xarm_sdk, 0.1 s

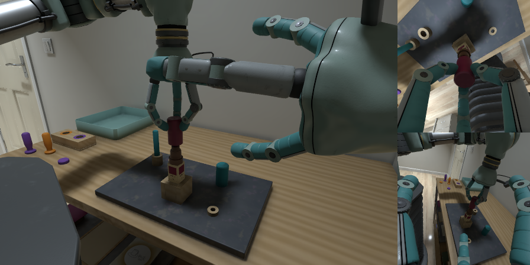R 381 -101 313, -5 100 -7, 97 4 -25, 142, tips 0 -82 147, 71 41 147, -71 41 147. L 451 115 200, 0 0 -100, 32 -95 0, 24, tips 0 20 145, 16 -9 146, -18 -11 146. Camera 211 -262 350, 58 73 -36, 78 -62 1
right.set_servo_cartesian([380.8, -101.2, 312.7, -105.2, -74.8, 17.8])
right.set_gripper_position(850)
right.move_thumb(0.0, -81.8, 146.7)
right.move_index(70.7, 40.8, 146.7)
right.move_middle(-70.7, 40.8, 146.7)
left.set_servo_cartesian([450.6, 114.6, 199.7, 179.8, 0.1, 18.9])
left.set_gripper_position(143)
left.move_thumb(0.0, 20.4, 145.5)
left.move_index(15.9, -9.4, 146.1)
left.move_middle(-17.9, -11.1, 145.7)

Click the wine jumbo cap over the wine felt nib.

right.set_servo_cartesian([380.8, -101.2, 312.8, -105.4, -74.8, 18.0])
left.set_servo_cartesian([450.7, 114.9, 182.6, 179.8, 0.1, 18.9])
left.set_gripper_position(54)
left.move_thumb(0.0, -7.5, 129.0)
left.move_index(-19.2, 11.6, 117.1)
left.move_middle(16.6, 8.9, 118.5)
